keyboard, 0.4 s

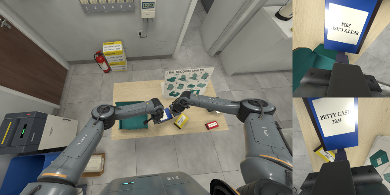R 224 835 183, 1 100 1, -35 0 94, 0. L 67 837 126, -2 100 0, 35 0 -94, 0. Base. Camera 1745, 0 93 36, 100 0 0

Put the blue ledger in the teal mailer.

R> a24 s5 e2 L> a25 e2
